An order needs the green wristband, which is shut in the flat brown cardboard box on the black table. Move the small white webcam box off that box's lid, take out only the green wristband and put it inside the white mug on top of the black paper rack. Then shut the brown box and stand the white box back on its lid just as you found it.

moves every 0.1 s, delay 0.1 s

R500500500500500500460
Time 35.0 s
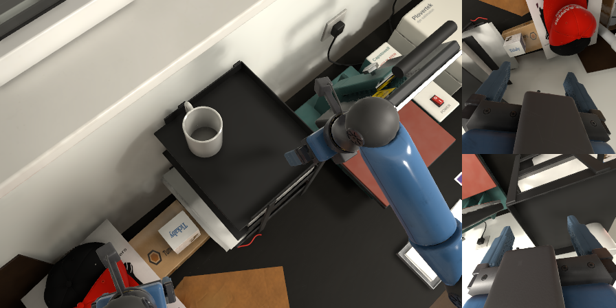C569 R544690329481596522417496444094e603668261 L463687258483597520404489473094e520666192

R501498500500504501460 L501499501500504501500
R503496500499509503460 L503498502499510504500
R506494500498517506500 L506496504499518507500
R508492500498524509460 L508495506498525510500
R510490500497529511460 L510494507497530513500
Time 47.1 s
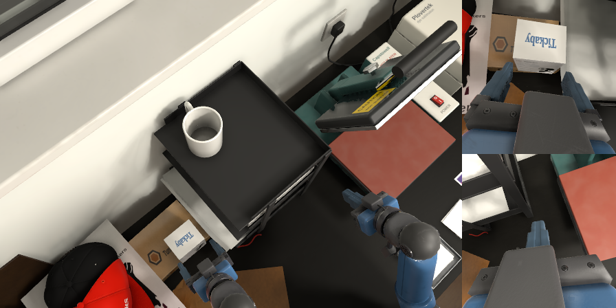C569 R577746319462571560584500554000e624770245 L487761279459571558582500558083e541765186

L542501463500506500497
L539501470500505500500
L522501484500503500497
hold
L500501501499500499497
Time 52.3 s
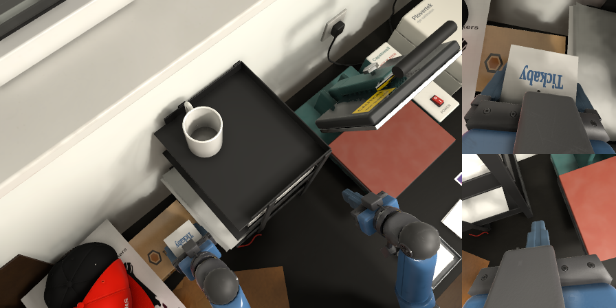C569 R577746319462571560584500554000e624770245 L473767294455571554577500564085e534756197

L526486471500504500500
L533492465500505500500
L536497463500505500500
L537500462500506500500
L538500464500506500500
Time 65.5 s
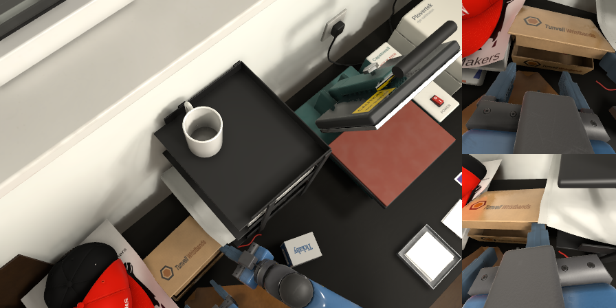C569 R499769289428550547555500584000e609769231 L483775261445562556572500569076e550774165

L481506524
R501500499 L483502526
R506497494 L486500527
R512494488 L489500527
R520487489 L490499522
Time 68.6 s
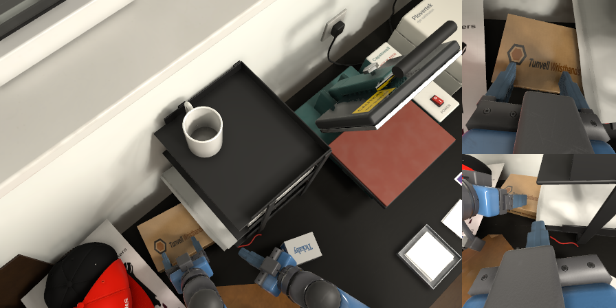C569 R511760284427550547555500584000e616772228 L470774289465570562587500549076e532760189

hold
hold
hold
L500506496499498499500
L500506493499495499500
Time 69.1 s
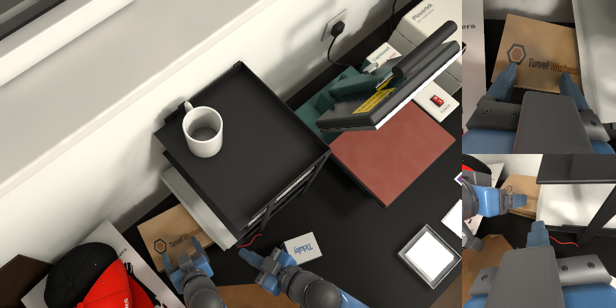C569 R511760284428550547555500584000e616772228 L470774289464570562587500550076e532760189

L500506492499494499500
L501505492499494499500
L501505492499494499500
L501505492499494499500
L503505490498494500500
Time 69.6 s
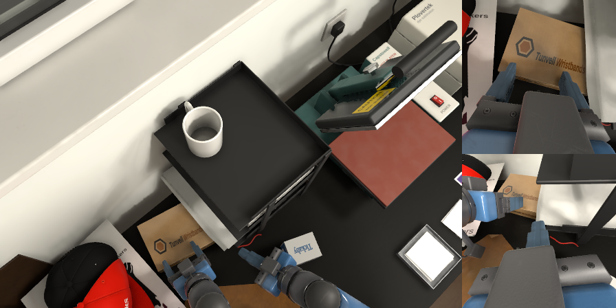C569 R511760284428550547555500584000e616772228 L470774285458570558581499559076e534762188

L505505488498494500500
L507505486498494500500
L508504485499495500500
L509504485499495500500
L509504486498496500500
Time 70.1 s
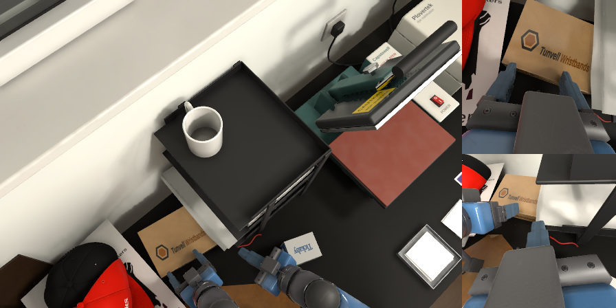C569 R511760285428550547555500584000e616772228 L473775278453570554574499567076e538765184

L506503492
R499502500 L502500498499499500500
R497511498499500498500 L500492500
R494521496497500496500 L499484501499500500504
R491528495497500495500 L495481507
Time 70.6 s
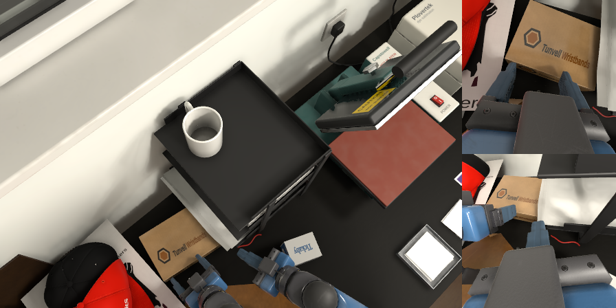C569 R510763284429552547555500584000e616772228 L475773275451571551572500569076e540767182

R490531495497500495500 L490484515499500499500
R491529498497500496500 L485491524498500498500
R492525502 L481498530498500498500
R494521504 L479502533498500498500
R495517503 L480502533498500498500
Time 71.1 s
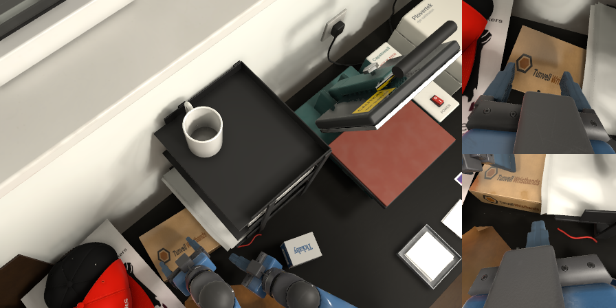C569 R505778283432559544555500584000e614772228 L468768287453573549572500569080e533758193

R497509502 L481502532498500498500
L482502530
R500500500 L485501524499500499500
L490501517499500499500
L495500509
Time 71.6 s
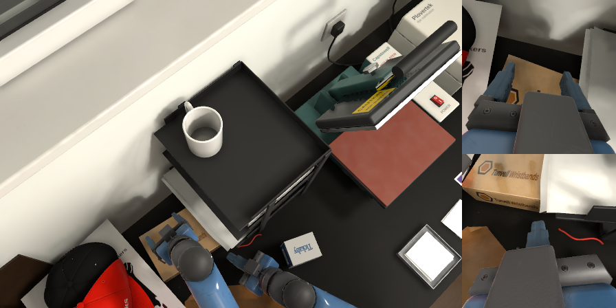C569 R504782284432558544555500584000e614772228 L458769302455577546572500569080e525742207

hold
hold
hold
R501500500500501500500 L497504509500500500480
R502500501500502500500 L493508518501499501500
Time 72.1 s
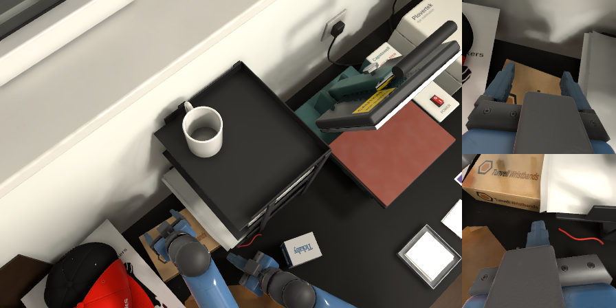C569 R504782284432558545555500583000e614772228 L457770305455577546572500569080e523738210

R502500502500503499500 L492510523
R501499502500503500500 L494511521
R501499501500502500500 L497511511
R502500501500502500500 L500511499
R501499501500503500500 L502507491499499499500
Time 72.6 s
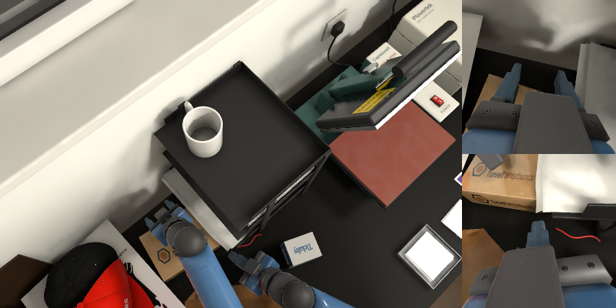C569 R505782285435559548559500581000e614771228 L454776313454576546571500570060e521726216

R501500501500503500500 L503503486498499497500
R501500501500503500500 L504501484497500497500
R502500501500503500500 L504501483497500497500
R502499502500503500500 L504501484497500497500
R501500502500502500500 L503501484497500497500
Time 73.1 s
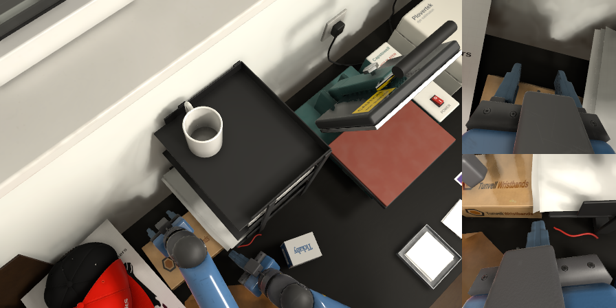C569 R506782286437559551563500577000e613771228 L456777305458580543571500571060e522734212

R500500501500501500500 L503500485497500497500
L503500487498500498500
L502500492499500499500
hold
hold
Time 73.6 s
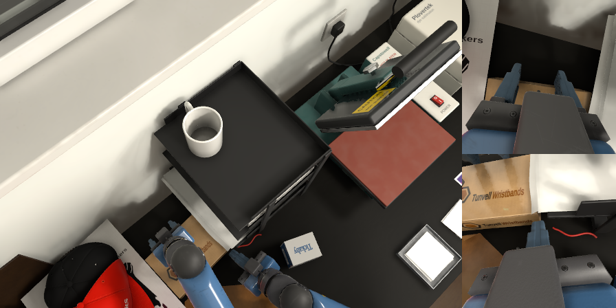C569 R506782286438559552564500577000e613771228 L457777299461583540571500570060e522739208

hold
R500500501500501500500 L502498504500500500520
R500500501500502500500 L504497509
R499499501 L508498512499500500500
R499499501500501500500 L512500512499499499500
R499499502500502500500 L512500510
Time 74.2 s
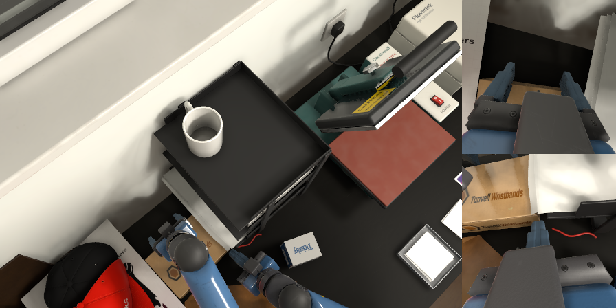C569 R505782287439559553566500575000e612771228 L461777304461584539571500571080e523736212

R498499502500502500500 L509502505
R497499502 L505502502
R496500503 L502504501
R496500504 L501505500
R496499504 L501506499
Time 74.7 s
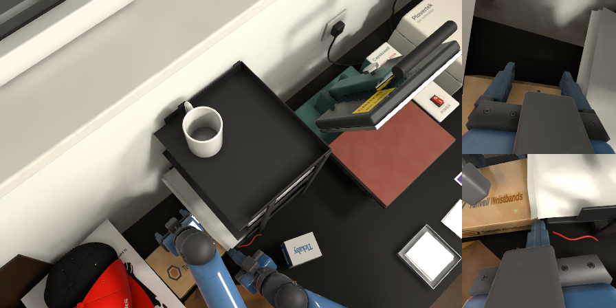C569 R504782288440559554567500574000e611770228 L463778305461583539570500571080e524735213

L501507499
R498498503 L501508498
R498498503
R498497503
R497497503 L502509498
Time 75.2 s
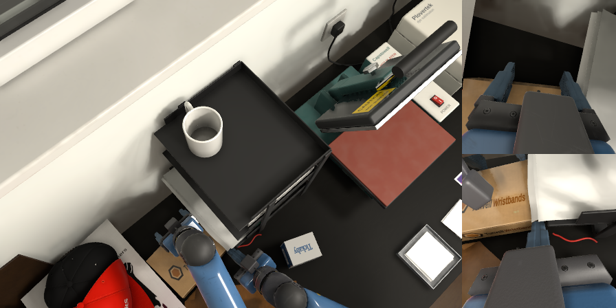C569 R504781288440559554567500574000e610770229 L463778305461583540570499571080e524736212

R497497503
R496498504 L503510497
R495498505 L504510496
R495498506
R495498506 L505511496
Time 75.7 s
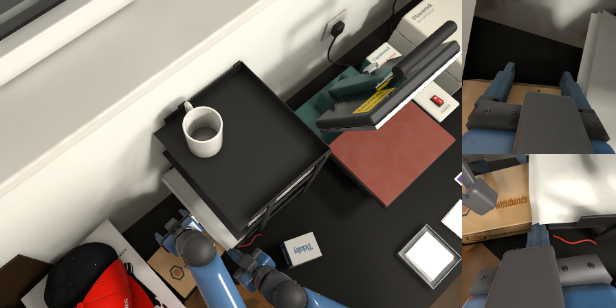C569 R503780289440559554567500574000e609769229 L463778305460582540569498572080e524736212

R495498506 L505511495
R495498505 L505512495496502499500
R496497505
R496496504
R497495503 L505511496
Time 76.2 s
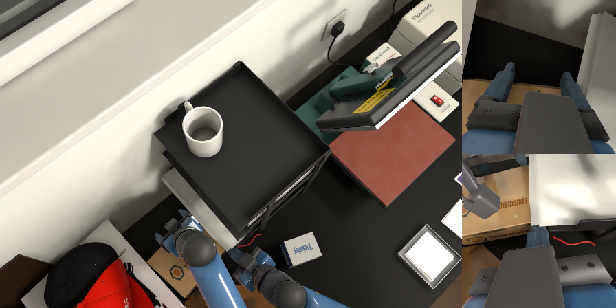C569 R503779289441560554567500574000e608769230 L463778305460582540569498573080e525736212

R497494503 L504511496
R496494503 L503509498
R496495503 L502507498
L502507498
R497499503
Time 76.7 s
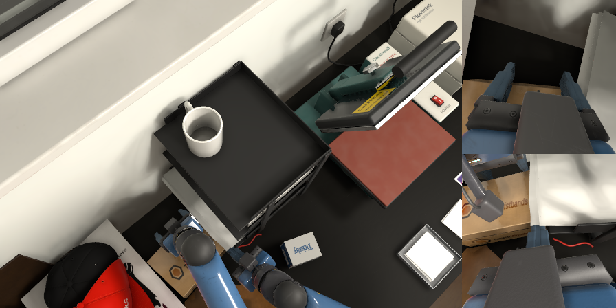C569 R503776289440559554567500574000e608769230 L463778305461583540569498572080e524736212

hold
hold
hold
R496501501
R495501500 L502506498497503500500
R494500498 L502505499
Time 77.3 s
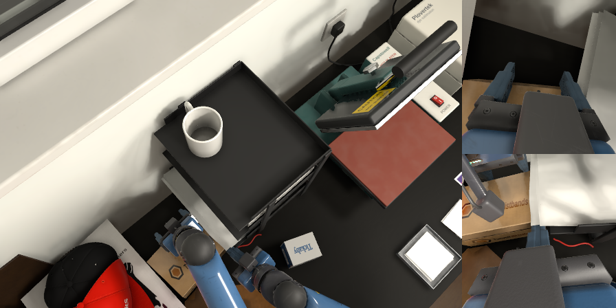C569 R502776289440559554567500574000e607769230 L463778305461583540570499572080e524735213

R494499497 L502505499498504500500
R494498497501500501500 L502505499
R494498497 L502504499498503500500
R495498498 L502504499498503499500
R495497499501500501500 L502504499
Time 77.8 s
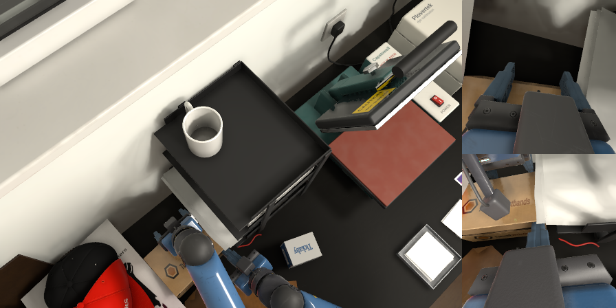C569 R501775287440558555568500574000e606768229 L462778306462583541572499569080e524735213

R496496500 L502503499
R496496500501500502500
R497495501 L502503499499501500500
R497496501501499501500 L502502499
hold
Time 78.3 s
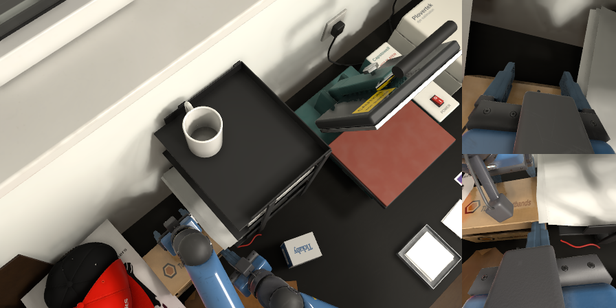C569 R500772287439556556568500573000e606768229 L462778306462583541573500568080e523735213

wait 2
L501500499
L500497500
L499491500
L497483498
L497472494
